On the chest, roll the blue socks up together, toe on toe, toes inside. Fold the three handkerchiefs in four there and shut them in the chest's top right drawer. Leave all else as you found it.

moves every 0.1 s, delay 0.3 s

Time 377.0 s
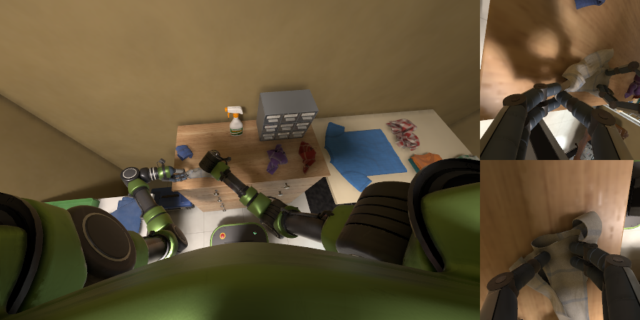C563 R468707342501600500509500400025t500478645i512520646m488521647e534650267 L426700329554582520577443529000t500504645i512493646m488495647e438653248

hold
R501500499
hold
R501501499
R501501499
R501502499
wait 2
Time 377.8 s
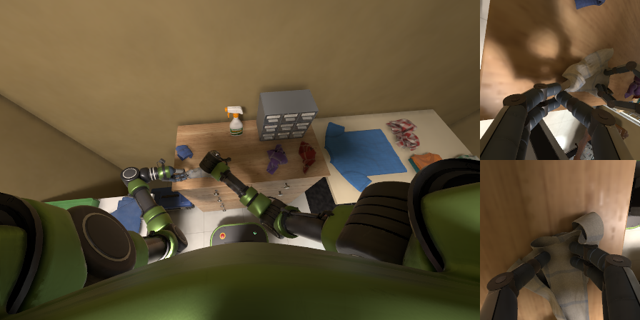C563 R468707342501600500509500400025t500478645i512520646m488521647e534650267 L426700329554582520577443529000t500504645i512493646m488495647e438653248

Ri500501501
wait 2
Rt500505500i500496500m500495500
Ri500495500
Rt500505500i500495500m500495500
Rt500505500i500495500m500495500
Rt500505500i500495500m500495500
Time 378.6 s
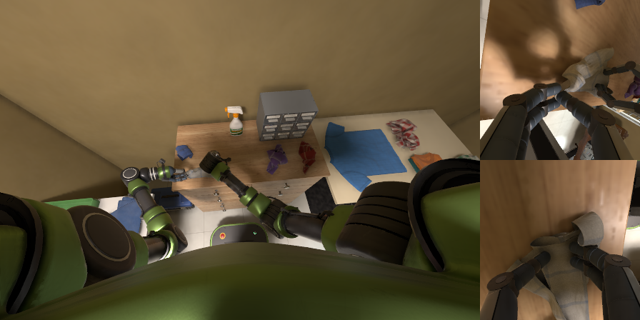C563 R468708342501600500509500400024t500479646i512520647m488520647e534650267 L426700329554582520577443529000t500504645i512493646m488495647e438653248

Rt500505500i500495500m500495500
Rt500506500i500494500m500494500
Rt500506499i500493499m500494499
Rt500501499i500498499m500494499
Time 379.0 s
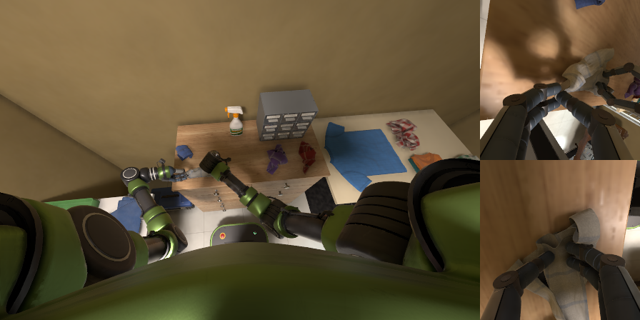C563 R468708342501600500509500400015t500484646i512515647m488516647e534650267 L426700329554582520577443529000t500504645i512493646m488495647e438653248

R501501499m500494500
hold
Rm500495500
Rm500494500
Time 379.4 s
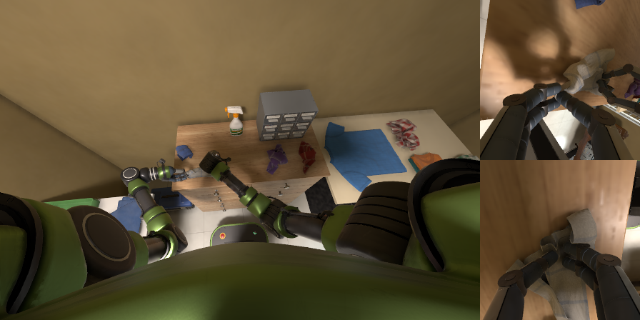C563 R468708342501600500509500400005t500489646i512512647m488509647e534650267 L426700329554582520577443529000t500504645i512493646m488495647e438653248

Rt500505498i500496498m500496498
R502501499t500513495i500489496m500491495
Rt500519491i500484494m500486492
Rt500517491i500486494m500487493
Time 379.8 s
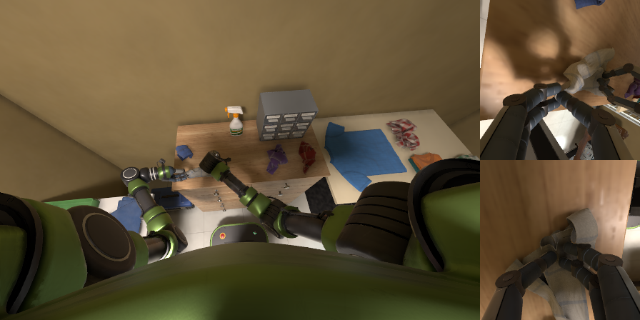C563 R468708342501600500509500400004t500487645i512513647m488504647e534650267 L426700329554582520577443529000t500504645i512493646m488495647e438653248

Rt500514492i500489495m500487493
R501501499
hold
hold
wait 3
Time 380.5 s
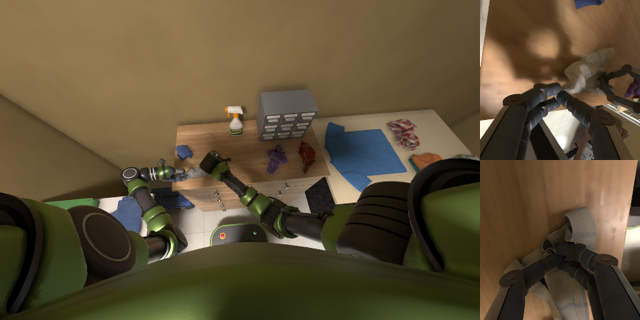C563 R468708342501600500509500400000t500494642i512506644m488500645e534650267 L426700329554582520577443529000t500504645i512493646m488495647e438653248

hold
R501501500
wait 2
R501500499
R502497497
R502492495
R502487492
R502484491
R502482490
R501482491
R501483491
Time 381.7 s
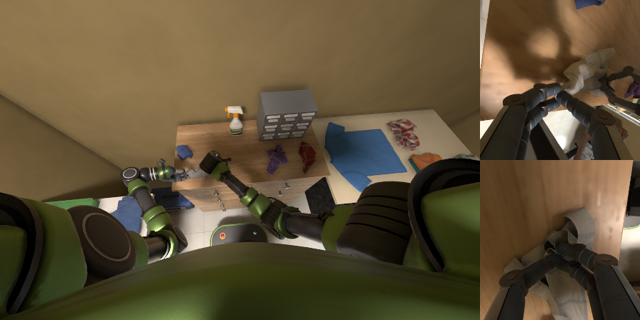C563 R468706341501600500509500400000t500494642i512505644m488500645e535650266 L426700329554582520577443529000t500504645i512493646m488495647e438653248

R501485492
R502489494
hold
hold
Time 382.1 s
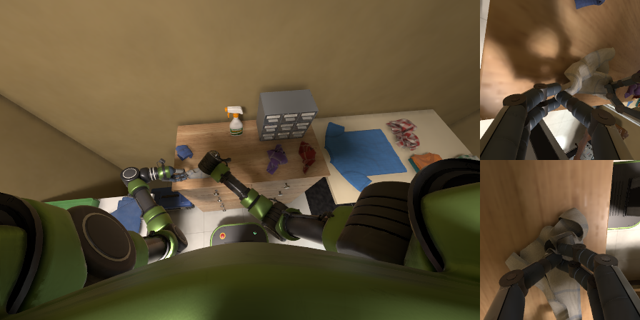C563 R468701338501600500509500400000t500494642i512505644m488500645e535651265 L426700329554582520577443529000t500504645i512493646m488495647e438653248

hold
hold
R505491501503500501500 L505491501501499500500
R510482502506500501500 L510482503501497499500
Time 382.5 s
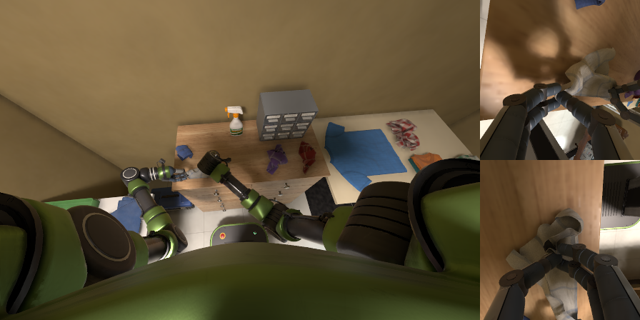C563 R469699337501600500509500400000t500494642i512505644m488500645e536651264 L426700329554582520577443529000t500504645i512493646m488495647e438653248

R514474503509501501500 L514473504501496499500
R517471503511501501500 L517469505501496499500
R519469503512501501500 L518467506501495498500
R520468504513501502500 L519466507501495498500
R521467505514501502500 L520465508501495498500
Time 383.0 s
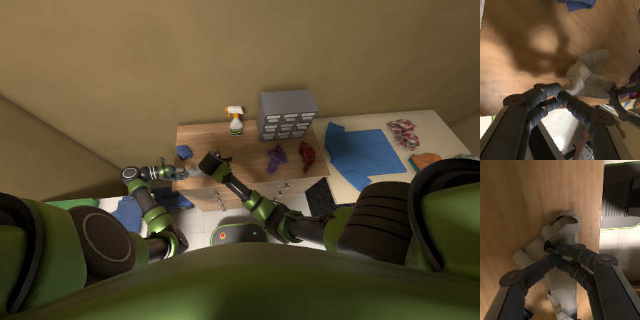C563 R471694337500600505509505401000t500494642i512505644m488500645e538651262 L428696330554581521576442530000t500504645i512493646m488495647e440654246

R522466506514502502500 L521464509501495498500
R524465507514502501500 L523464510501494497500
R524465507514502501500 L524464510501493497500
R525466508515501501500 L525465511502493497500
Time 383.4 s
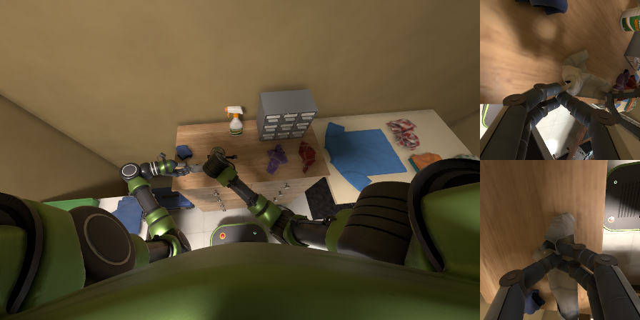C563 R476685339499598518508518402000t500495642i512505644m488499644e543653258 L433685332554580525573441534000t500504645i512493646m488495647e442654243

R526467508515501501500 L525465511502492498500
R526467508515501501500 L525465512502492498500
R526468508514502500500 L525466512502492498500
R526469509514502500500 L525468513502492497500
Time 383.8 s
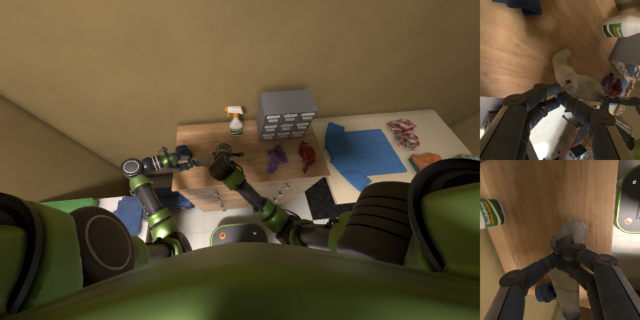C563 R482675342498595531506531405000t500495642i512505644m488499644e548654254 L439676335554579529570439537000t500504645i512493646m488495647e444654241

R526470509513501500500 L525470513502492497500
R525472509513501500500 L525471513502492497500
R524473509513501501500 L525472512502493498500
R523475508512501501500 L524474512502493498500
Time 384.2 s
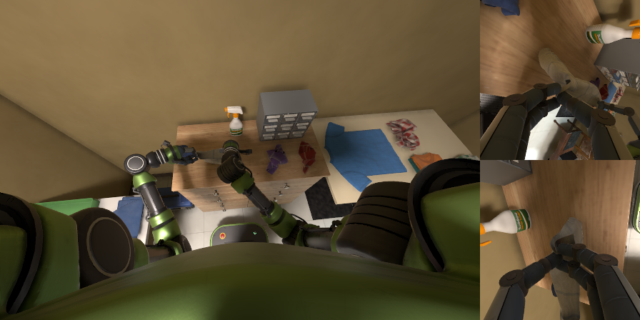C563 R491664346498588547504547412000t500495642i512505644m488499644e553654250 L448664340553577535565437543000t500503645i512493646m488495647e445654239

R522478508511501501500 L521477511502494498500
R516484505 L515484508
L508491504501497499500
hold
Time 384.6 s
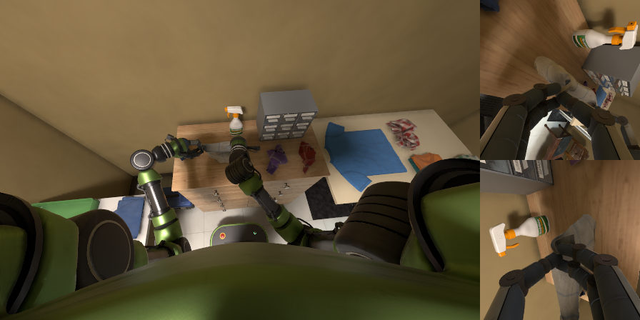C563 R499655349498581559503559419000t500495642i512505644m488499644e557654246 L455655345552575541559434547000t500503645i512493646m488495647e445654238

hold
L500499499500500500500
hold
hold
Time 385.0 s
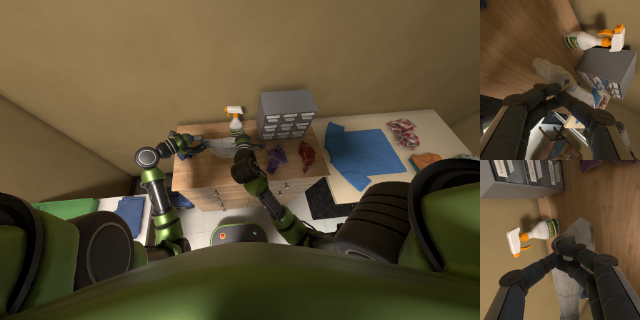C563 R503651351498577564502564423000t500495642i512505644m488499644e559654244 L459651347551574543557433548000t500503645i512493646m488495647e445654238

hold
hold
hold
hold
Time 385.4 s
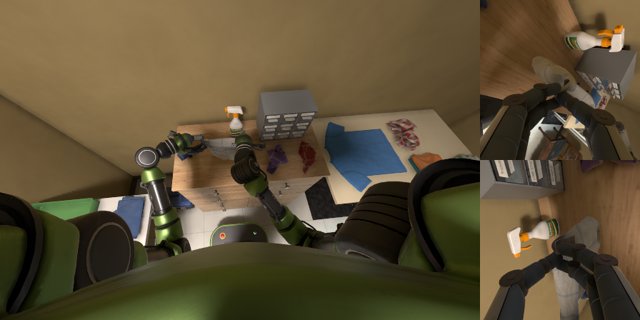C563 R503651351498577564502564423000t500495642i512505644m488499644e559654244 L459651347551574543556433548000t500503645i512493646m488495647e445654238

hold
hold
hold
hold
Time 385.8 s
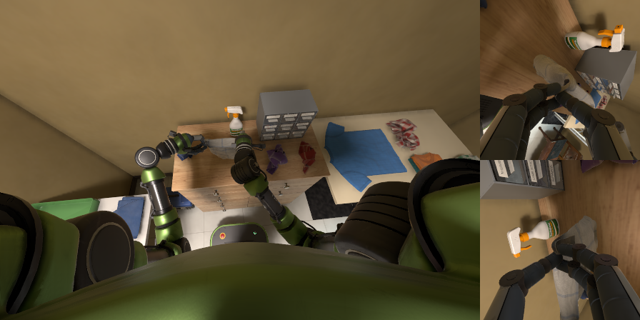C563 R503651351498577564502564423000t500495642i512505644m488499644e559654244 L459651347551574543557433548000t500503645i512493646m488495647e445654238

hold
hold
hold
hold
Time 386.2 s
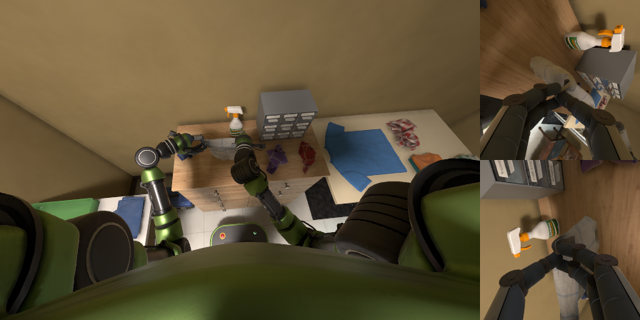C563 R503651351498577564502564423000t500495642i512505644m488499644e559654244 L459651347551574543557433548000t500503645i512493646m488495647e445654238

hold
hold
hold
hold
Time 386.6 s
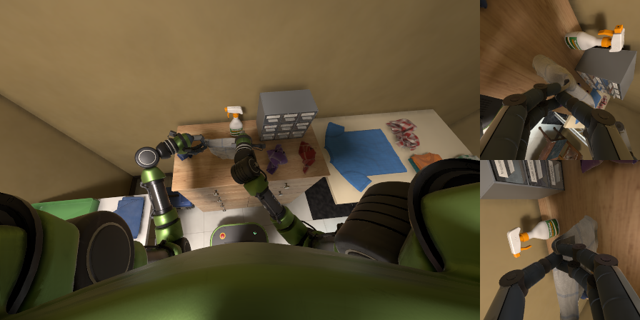C563 R503651351498577564502564423000t500495642i512505644m488499644e559654244 L459651347551574543557433548000t500503645i512493646m488495647e445654238

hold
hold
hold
R500501501 L501500501
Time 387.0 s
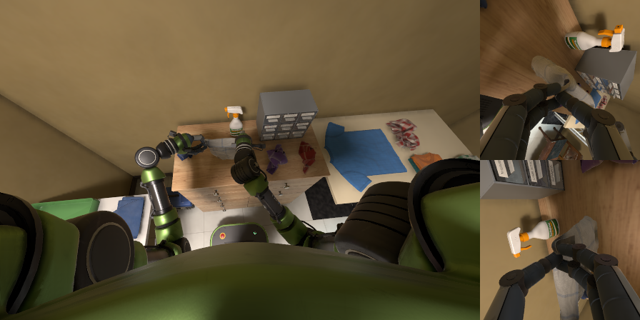C563 R503651351498577564502564423000t500495642i512505644m488499644e559654244 L459651347551574543557433548000t500503645i512493646m488495647e445654238

R500506510498500500500 L500506509499501502500
R499513519495500500500 L500513519497501504500
R499518526492500499500 L499519526496502506500
R498522528490500499500 L499523527495502506500
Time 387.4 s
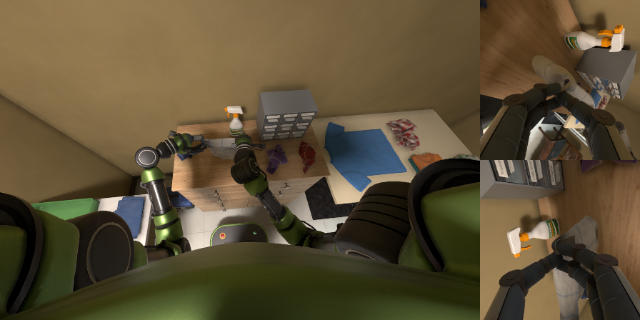C563 R503651351498577564502564423000t500495642i512505644m488499644e559654244 L459651347551574543557433548000t500503645i512493646m488495647e445654238

R499524526490500499500 L499525525494502507500
R499526521489500500500 L500526520494503507500
R500528513489500500500 L501527512494503508500
R501530505490500500500 L501529505494503508500
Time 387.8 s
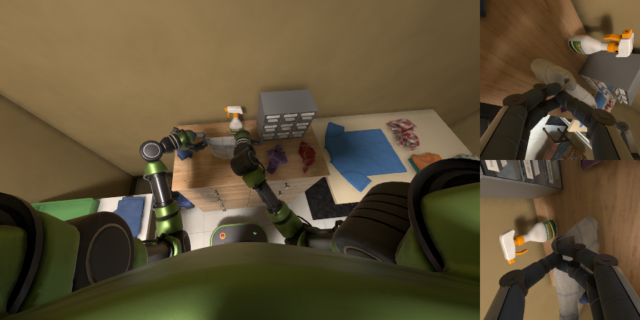C563 R502656358498581558502558419000t500495642i512505644m488499644e554654249 L459656354548578540561438550000t500503645i512493646m488495647e443654245

R501533497491500500500 L502532497495503508500
R502535489492500500500 L502534489495503507500
R503536482492500500500 L503537482495504507500
R504537476493500500500 L504537476495504507500
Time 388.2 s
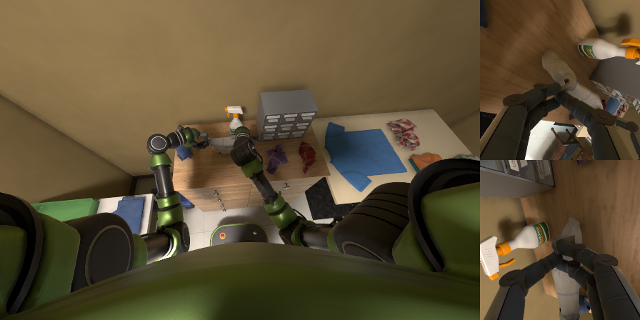C563 R502665363498588548503548412000t500495642i512505644m488499644e550654254 L459665359543584533567446552000t500503645i512493646m488495647e442653251

R504536473493500500500 L505536472495504508500
R504535471493500500500 L505533470495504508500
R504531470493500500500 L505530470495504507500
R504528470494500500500 L505528470496504506500
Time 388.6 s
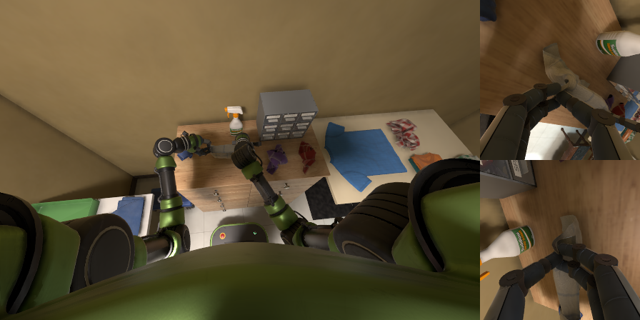C563 R503677358498592540503540409000t500495642i512505644m488499644e552654251 L459677355537589526573455552000t500503645i512493646m488495647e442654248

R504525469495500500500 L504526470497504505500
R504524468496500500500 L504524469497504505500
R504522467497500500500 L504521468497504504500
R503520467497500500500 L504520467497504504500
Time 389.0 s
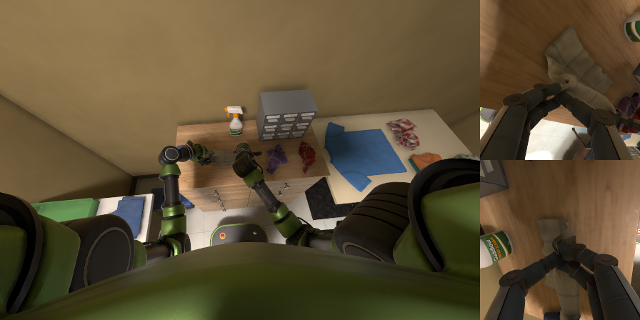C563 R504687350498594533503533406000t500495642i512505644m488499644e556654246 L460687346531593520578463550000t500504645i512493646m488495647e444654241

R504518467497500500500 L504518466498504504500
R504516467497500499500 L504516466498504504500
R504514468497500500500 L504514467498503504500
R503512470497500500500 L503511470498503503500
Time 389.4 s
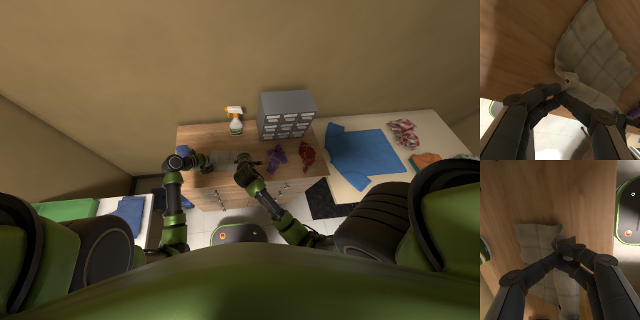C563 R505695340498595530503530405000t500495642i512505644m488499644e561653240 L461695336527595516582469548000t500504645i512493646m488495647e445654233

R502508478 L502508478
R501504487
hold
L500500498
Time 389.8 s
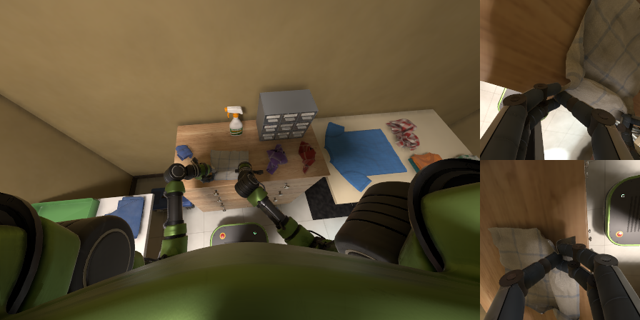C563 R506700330499596527503527404000t500495642i512505644m488499644e567652236 L462700326524596513585473546000t500504645i512493646m488495647e446652225

hold
hold
hold
R500504500495500500500 L501504500498504505500
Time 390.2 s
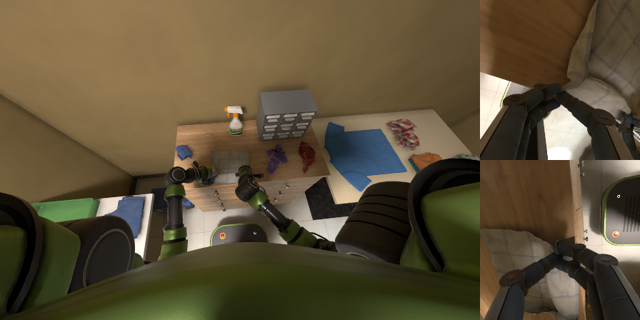C563 R506701327499597526503526403000t500495642i512505644m488499644e569652235 L463701323523597512586474545000t500504645i512493646m488495647e446652223

R500509502489500499500 L502509501495507510500
R500514503485500499500 L503513502494510514500
R500515504484500499500 L503513503493510515500
R500511503488500500500 L502510502495508511500
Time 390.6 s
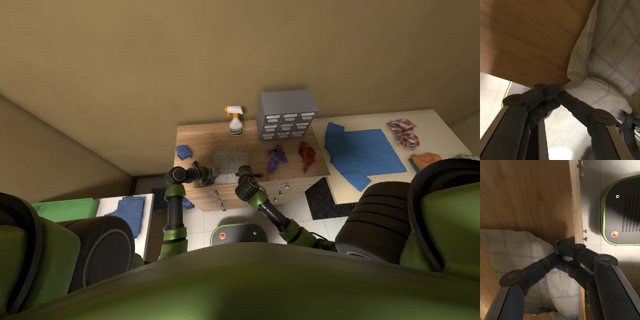C563 R506701327499597524503524403000t500495642i512505644m488499644e568652235 L463701323521597511587476544000t500504645i512493646m488495647e446652223

R500506501
hold
L501500498500500501500
hold
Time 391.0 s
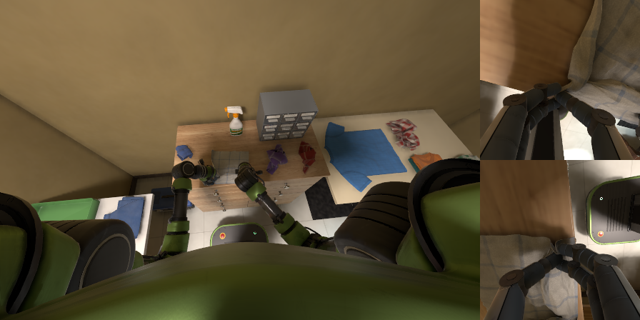C563 R506706327499600508503508400000t500495642i512505644m488499644e563653239 L463705323508600503593492536000t500504645i512493646m488495647e444653228

L500500499
hold
hold
R500500500 L499500500
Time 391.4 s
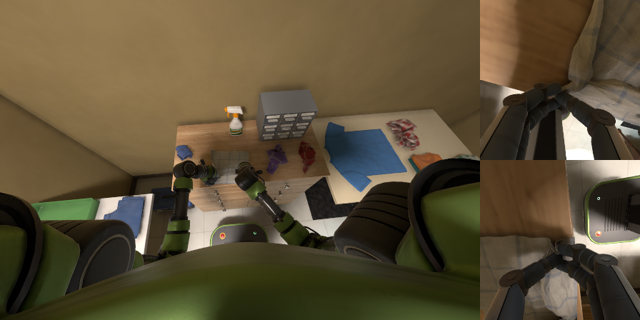C563 R506706327499600507503507400000t500495642i512505644m488499644e562653240 L463706323507600502593493535000t500504645i512493646m488495647e444653230

hold
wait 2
L496501499499502503500m500516492
L492502499498503506500t500489493i500508496m500508495
L489502498497504507500t500507499i500494500m500494499
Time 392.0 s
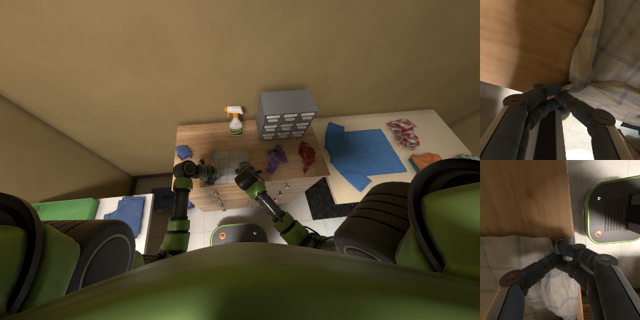C563 R506706328499600507503507400000t500495642i512505644m488499644e562653240 L463706324507600503593493535000t500504645i512493646m488495647e444653230

L487501498498503507500t500519501i500485501m500484500
L485500497498503506500t500520501i500483501m500482501
L484500497499502505500t500516501i500488501
L483499497499501504500t500506500m500494500
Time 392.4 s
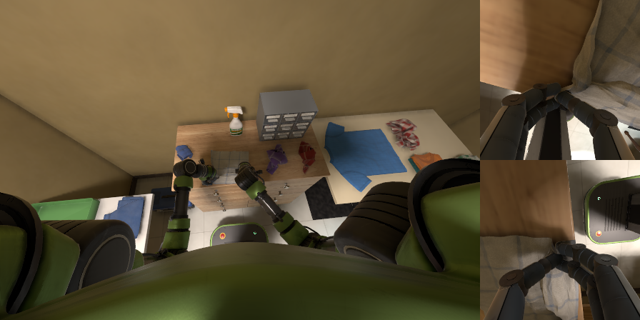C563 R506706328499600507503507400000t500495642i512505644m488499644e562653240 L461706323502600501594498533000t500505644i512493646m488494646e444653231

L483499498499501503500t500501500
L482499498
L482498498
L482498497500499499500
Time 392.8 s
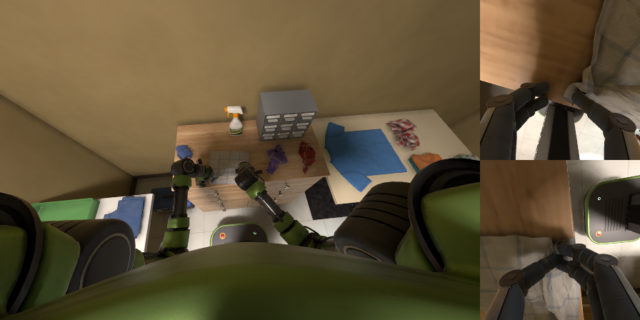C563 R506706328499600507503507400000t500495642i512505644m488499644e562653240 L456707323496600499595504530031t500525645i512477647m488477647e444653232

L484496496501498498500
L485494496502497496500
L487492495503496495500
L488489495503495494500
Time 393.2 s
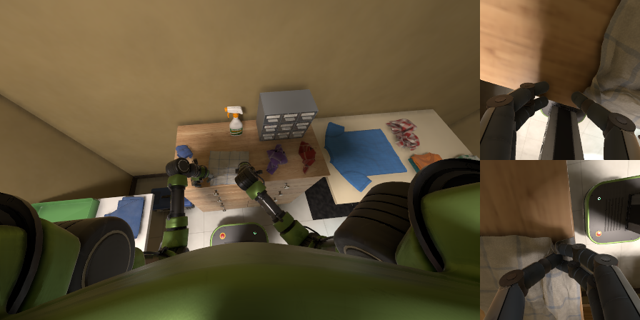C563 R506706328499600507503507400000t500495642i512505644m488499644e562653240 L450706322496600498595505530031t500524645i512477647m488477646e444653232

L490487494502494494500
L492486494502494494500
L493486494502495494500
hold
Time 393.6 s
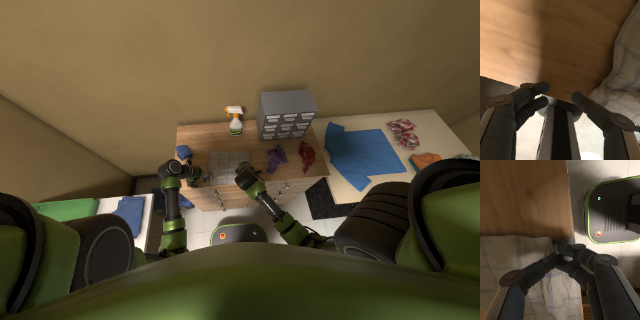C563 R506706328499600507503507400000t500495642i512505644m488499644e562653240 L446704321501600501594499534031t500524645i512477647m488477646e446653230

hold
L499497498
hold
L500499499
